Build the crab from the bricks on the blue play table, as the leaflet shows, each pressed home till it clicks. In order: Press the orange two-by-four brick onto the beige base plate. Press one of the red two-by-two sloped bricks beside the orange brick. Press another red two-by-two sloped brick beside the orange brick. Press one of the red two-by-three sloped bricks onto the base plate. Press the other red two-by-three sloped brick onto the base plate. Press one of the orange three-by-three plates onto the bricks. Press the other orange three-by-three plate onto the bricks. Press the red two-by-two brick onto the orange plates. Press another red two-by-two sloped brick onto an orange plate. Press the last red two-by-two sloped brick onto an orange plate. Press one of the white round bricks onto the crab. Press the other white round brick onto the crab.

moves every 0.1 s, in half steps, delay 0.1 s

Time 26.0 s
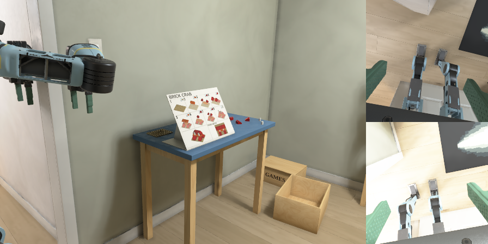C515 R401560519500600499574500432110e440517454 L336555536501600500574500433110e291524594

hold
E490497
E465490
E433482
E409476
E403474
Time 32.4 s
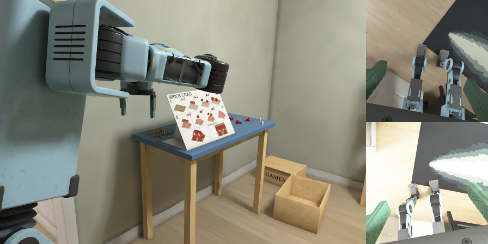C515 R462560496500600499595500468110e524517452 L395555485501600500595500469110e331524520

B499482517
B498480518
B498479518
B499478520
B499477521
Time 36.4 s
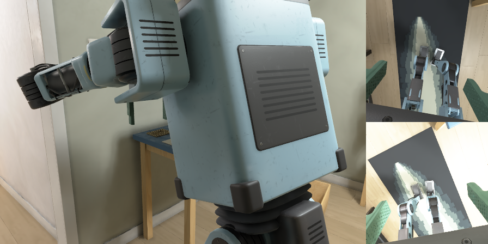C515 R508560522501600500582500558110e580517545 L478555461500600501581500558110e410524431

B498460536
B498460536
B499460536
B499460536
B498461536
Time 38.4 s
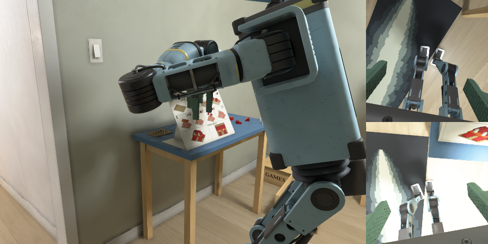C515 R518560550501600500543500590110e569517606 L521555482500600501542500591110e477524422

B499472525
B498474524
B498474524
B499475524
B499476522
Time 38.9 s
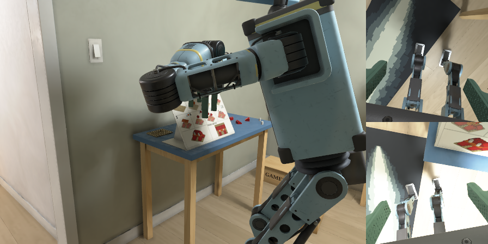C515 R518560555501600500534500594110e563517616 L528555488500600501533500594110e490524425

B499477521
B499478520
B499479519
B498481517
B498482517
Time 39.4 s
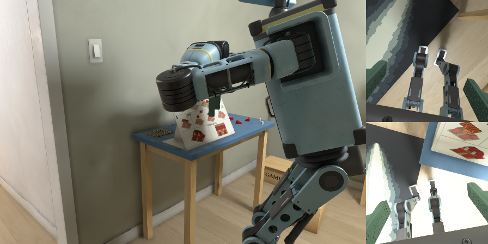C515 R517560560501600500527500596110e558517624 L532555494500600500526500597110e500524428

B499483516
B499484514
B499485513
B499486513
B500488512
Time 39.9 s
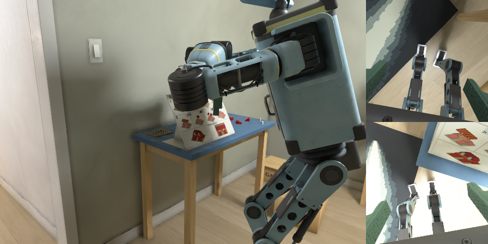C515 R517560563501600500521500598110e554517630 L536555498500600500520500598110e507524430

B500489510
B499490508
B499492507
B499493507
B500494506
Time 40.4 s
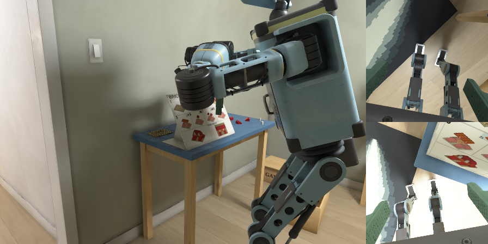C515 R517560565501600500518500598110e551517633 L538555501500600500517500599110e512524432

B500495504
B500497503
hold
B500499501
hold
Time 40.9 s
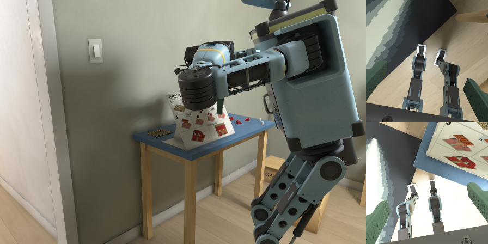C515 R517560566501600500516500599110e549517634 L538555502500600500516500599110e514524433

hold
hold
hold
R513502515500500500479
R529506536500502500460
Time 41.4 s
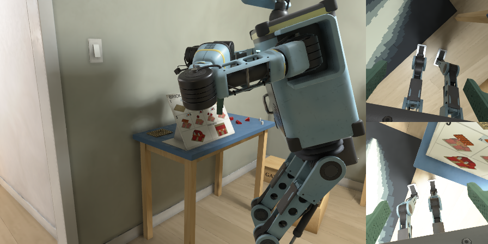C515 R517560566501600500516500599109e549517635 L538555502500600500516500599110e514524433

R552512564500502500466
R568516585500502500460
R577520593500504500500
R580526596500504500500
R580534599
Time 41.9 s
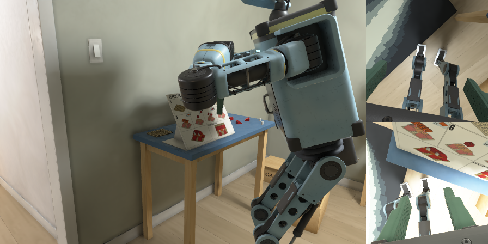C515 R534565587500600500519500598048e569518651 L538555502500600500516500599110e514524433

R579538597500502500500
R580540596500504500500
R581542597501504499500
R579542597501504499500
R580544599500504500500
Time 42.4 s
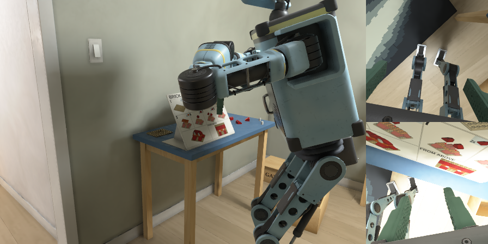C515 R556575613500600500522500598048e608509664 L538555502500600500516500599110e514524433

R580544599e618434483
R580542599501504501500
R579540597
R580538596501504499500
R579534597
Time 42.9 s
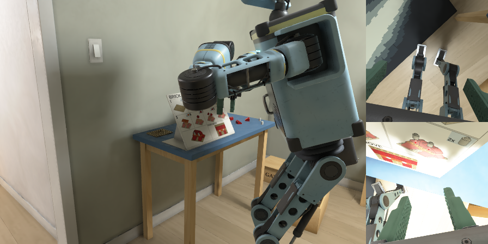C515 R578587640500600500525500597048e638492659 L538555502500600500516500599110e514524433

R580530599500502500500e543466475
R580524596500504500500e539476476
R574518590e528482482
R558512569
R538506544
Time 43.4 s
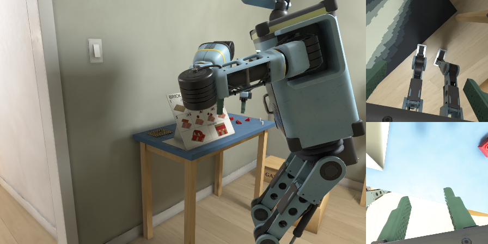C515 R599594665500600500528500596048e649483653 L538554502500600500516500599110e514524433

R517502522501502499500
R504500507
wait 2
R499500499
B501497500
B502492500
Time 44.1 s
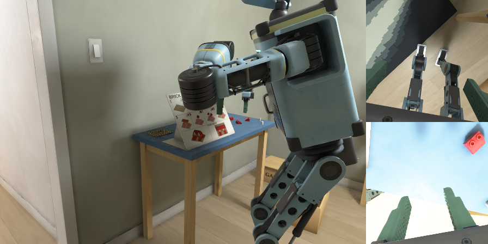C515 R602594670500600500528500596048e650482652 L538555502500600500516500599110e514524433

B503487500
B504482500
B506477500
B507473500
B508470499
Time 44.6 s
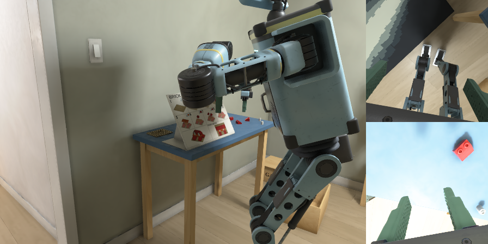C515 R601594677500600500528500596048e650482660 L538555510500600501516500599110e513524441

B508467499
B509465500
B509464500
B509464500
B509465500
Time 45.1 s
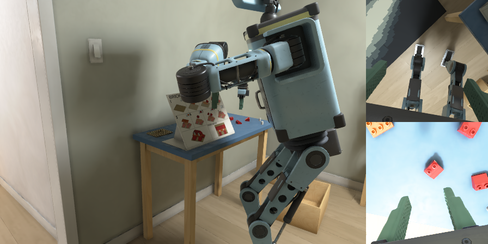C515 R600594696500600500529500596048e648482679 L536555529500600500516500599110e512524460

B508466500
B508469499
B507472499
B506475500
B505479500
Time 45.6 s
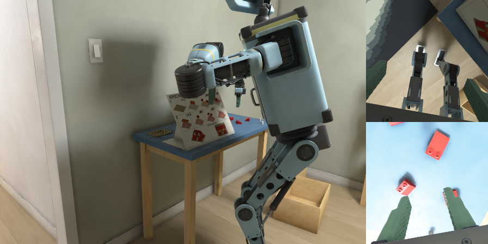C515 R599595715500600500529500596048e647482697 L535555548500600500516500599110e510524479

B504485500
B503490500
hold
hold
hold
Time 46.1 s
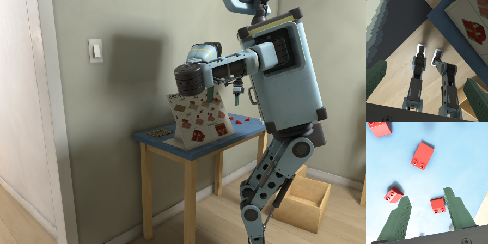C515 R598595723500600500529500596048e646482705 L534555556500600500516500599110e509524486

hold
hold
hold
R503508500e479488505 L500510500e499514501
R504524498500500497500e446482510 L501528499500500497500e494540506
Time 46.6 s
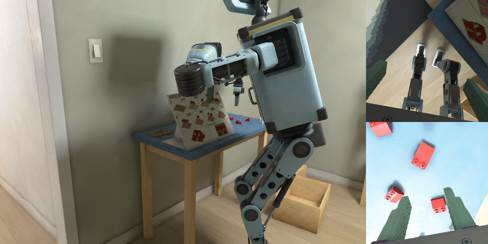C515 R598595722500600500529500596048e646482705 L534555555500600500516500599110e509524486

R504540498e428490512 L501542499e488560510
R499546499e431502509 L499546501e485562513
R496542502e441510504 L499540501e485554513
R496532502500500503500e455512498 L500530500500500503500e483544515
R494518500e467504497 L500516500e488524510
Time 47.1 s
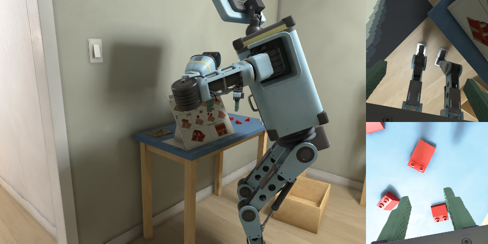C515 R599605722502600500529499596048e630481707 L534565555501600500516500599110e507538488

R496504502500500503500e482496499 L499500501
hold
L500502500500500500500
R501502499
hold
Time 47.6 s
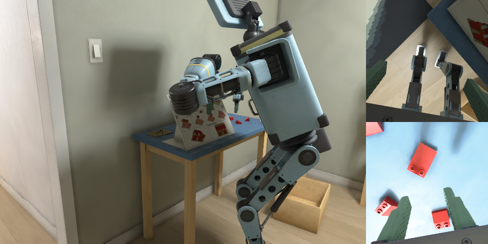C515 R598607723500600500529500596048e625481707 L534567555500600500516500599110e505541490

Re508504500
R500500500e524510498
Re534516496
Re535518495
Re535520495
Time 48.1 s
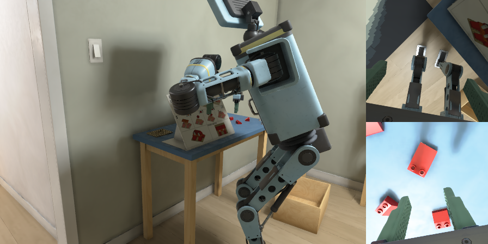C515 R598607722500600500529500596048e629483707 L534567555500600500516500599110e505541490

Re537520493
Re535522492
Re535524492
Re532524492
Re532526492
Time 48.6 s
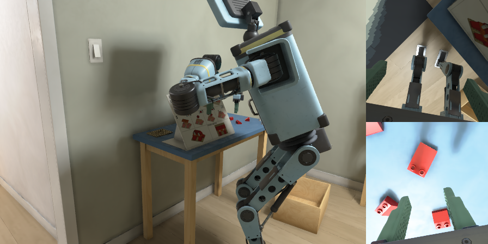C515 R598607722500600500529500596048e639489705 L534567555500600500516500599110e505541490

Re534528491
Re532528489
R501500501e529530489
Re529532489
Re529534489
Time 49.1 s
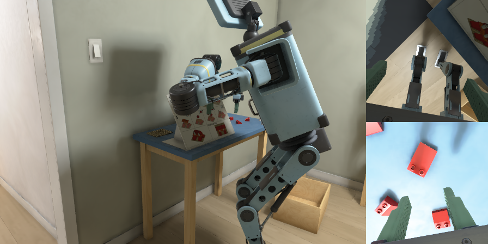C515 R598607722500600500529500596048e648497702 L534567555500600500516500599110e505541490

Re528536488
Re527536487
hold
Re507512496
hold
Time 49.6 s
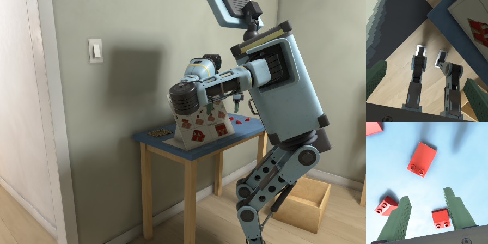C515 R598607723500600500529500596048e655505699 L534567555500600500516500599110e505541490

hold
R500500500
hold
R490498496500498500500
R474492489500494500500
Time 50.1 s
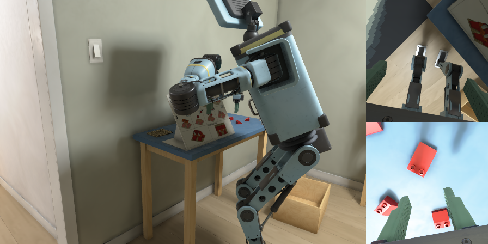C515 R598607722500600500529500596048e655506699 L534567555500600500516500599110e505541490

R449490482500490500500
R420494471500484500500
R401500464500480500500e439526544
R394500460500480500500e430534544
R396500462500480500500
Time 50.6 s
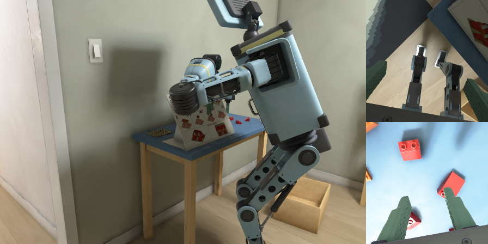C515 R579605715500600500515500599048e646509706 L534567555500600500516500599110e505541490

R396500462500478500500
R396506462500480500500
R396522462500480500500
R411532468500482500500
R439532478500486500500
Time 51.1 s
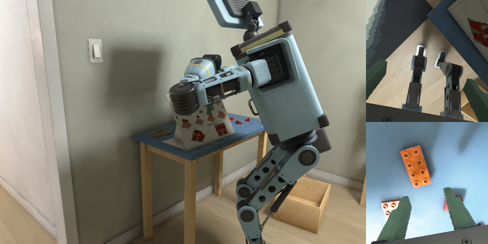C515 R550609705501600500495500600048e620517716 L534567555500600500516500599110e505541490

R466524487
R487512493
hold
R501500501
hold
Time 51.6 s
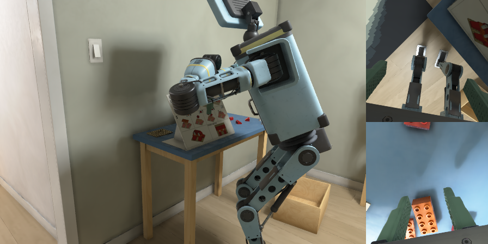C515 R544613702501600500491500600048e609520718 L534567555500600500516500599110e505541490

hold
R504492498500512500500
R508486500500526500511
R513490498499546501500
R518496495499562501521
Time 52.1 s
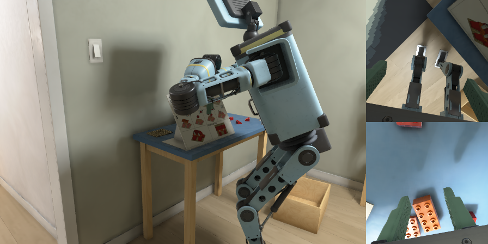C515 R545611702500600500505500600048e611520718 L534567555500600500516500599110e505541490

R521500495500570500500
R523502497500570500532
R521500495499570501500
R523500497499570501500
R521500495500570500500
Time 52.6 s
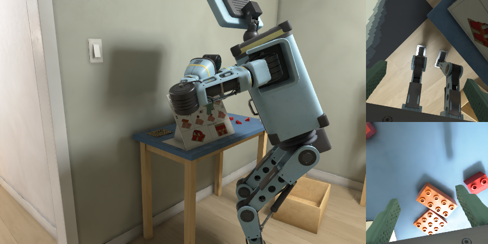C515 R551611701500600500565500576080e616518717 L534567555500600500516500599110e505541490

R520500497500572500500
R520502497499572501500e521500495 Le501500501
R521504495499568501500
R514506497500552500500
R511510497499534499500
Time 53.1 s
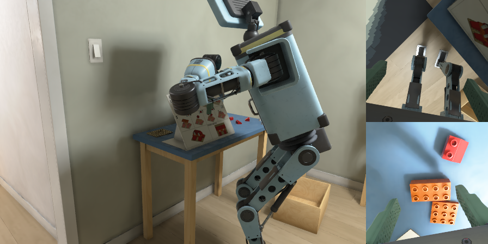C515 R556612700499600500598501521080e621517716 L534567555500600500516500599110e505541490

R504506498499518499500
R501502501500506500500
R500500500
hold
hold
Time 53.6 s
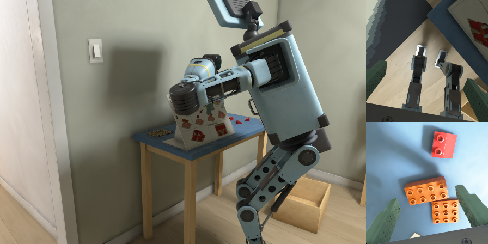C515 R557613700500600500600500509080e621517716 L534567555500600500516500599110e505541490

hold
R499512499
R499524499
R500528500
R500528500
R501520499
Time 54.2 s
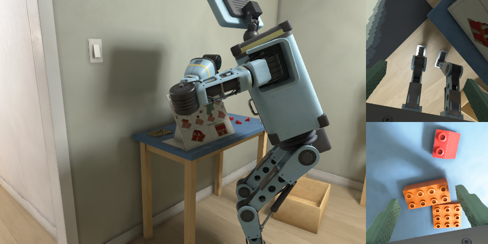C515 R557617700500600500600500509080e619518716 L534567555500600500516500599110e505541490

R500510500
R500504500
hold
R500500500
R500500500500500500460
R500500500500500500460
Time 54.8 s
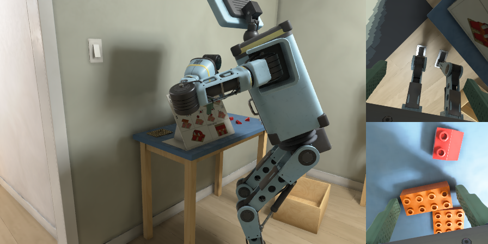C515 R557620699500600500600500509080e617518717 L534567555500600500516500599110e505541490

R500500500500500500460
R500500500500500500460
R500500500500500500490
R500500500500500500490
R500500500500500500490
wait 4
R480480495500496500500
R456462486500490500500
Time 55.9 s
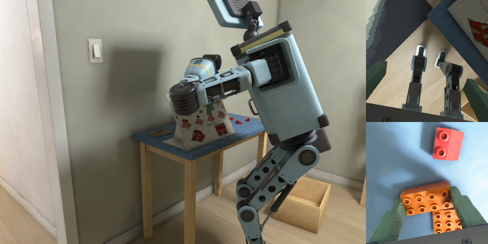C515 R557620700500600500600500509063e617518717 L534567555500600500516500599110e505541490

R421466472500484500500
R394482460500480500500
R381492454500478500500
R381498448500478500500e380522490
R387500445500478500500e376518479
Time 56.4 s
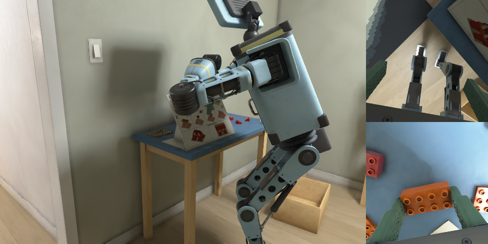C515 R535613691500600500597500525063e598523717 L534567555500600500516500599110e505541490

R387498442501476501500e382514471
R389498436500476500500
R394498435500478500500
R396500429500478503500
R400500425501476501500
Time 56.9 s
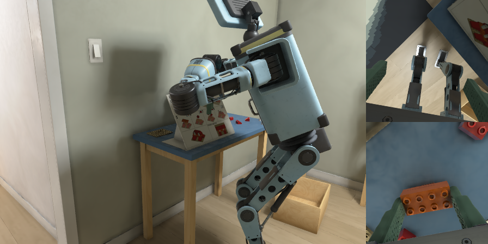C515 R504613675500600500589500545063e566528708 L534567555500600500516500599110e505541490

R400500422500476500500e403510428
R402498418500478500500
R406500416501478501500
R416502417500478503500
R436506434499482501500
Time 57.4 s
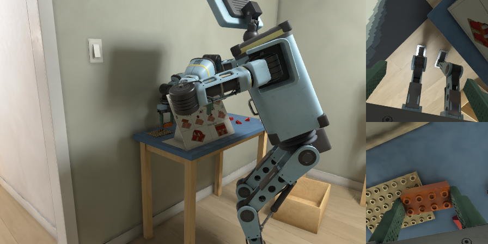C515 R477613653501600500577499563063e540532687 L534567555500600500516500599110e505541490

R459508456500490500500
R481506479501494501500
R494502494
R499500501499500501500
hold
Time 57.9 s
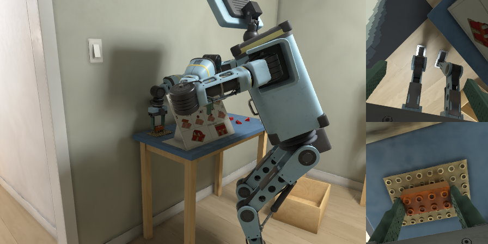C515 R466615642500600500571500571063e532535674 L534567555500600500516500599110e505541490

R501502501
R500506506
R500510508501500499500
R500512506
R500512500
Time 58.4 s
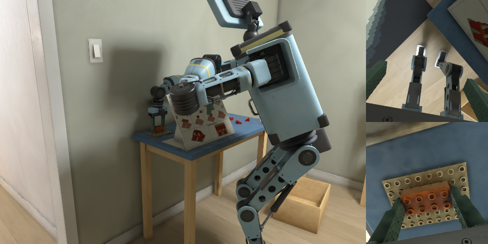C515 R466616643500600500571500571063e532535675 L534567555500600500516500599110e505541490

R500510500
R499510501e497500494
R499518501499500499500e497504492
R500526500
R503528500501500499500 L497500500
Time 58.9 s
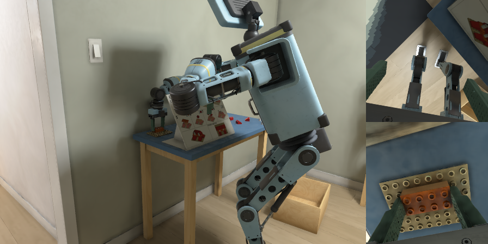C515 R466618643500600499571501571063e532536673 L534567555500600500516500599110e505541490

R504522501503500500500
hold
hold
R501520501500500497500
hold
hold
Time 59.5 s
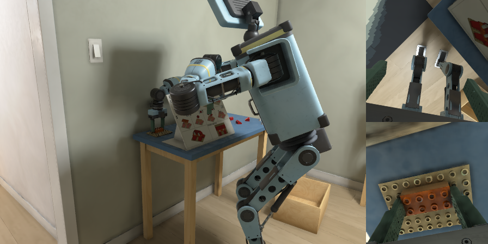C515 R466619643500600500571500571063e532537673 L534567555500600500516500599110e505541490

hold
R501512501500500500500
R501504501
R499502501
R499500501500500500510
R500500500500500500508
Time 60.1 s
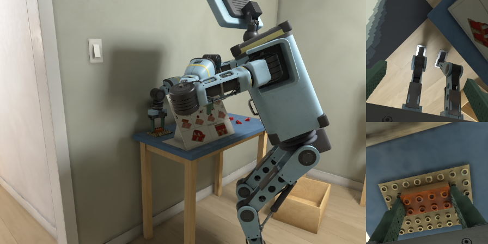C515 R466619643500600500571500571063e532536673 L534567555500600500516500599110e505541490

hold
hold
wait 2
R501476501
R509454505
R529454522500496500500
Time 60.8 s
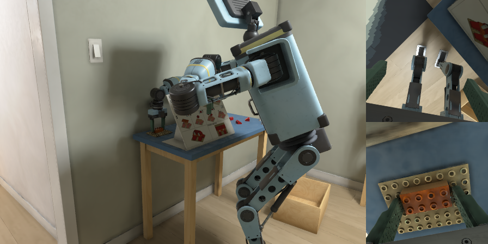C515 R466617643500600500571500571071e532536674 L534567555500600500516500599110e505541490

R553472540500490500492
R576488556500488500500e557476582
R594498570499486499490e573478589
R600500572499484499500
R601502574501484499492
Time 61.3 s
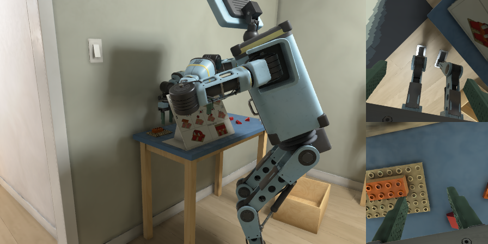C515 R482609655499600500564501577055e545529693 L534567555500600500516500599110e505541490

R601502574501486499500
R601502574499486499500
R601502574499484499500
R601500574501484499500e603478543
R598500571501486499500
